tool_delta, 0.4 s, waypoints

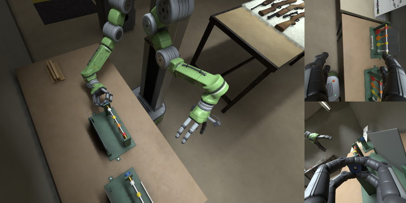R -167 820 441, 56 0 -83, -72 49 -49, 0, tips 19 -5 130, 18 3 131, -18 6 130, -18 -3 130. L 263 687 242, -17 86 -48, -79 -41 -46, 126, tips 18 74 147, 18 -74 147, -18 -74 147, -18 74 147. Base. Camera 948, 10 86 50, 99 -12 0

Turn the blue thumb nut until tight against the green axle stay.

R500501500500499605500t500513490i500480484m500479485r500520484 L500500500 B500500500
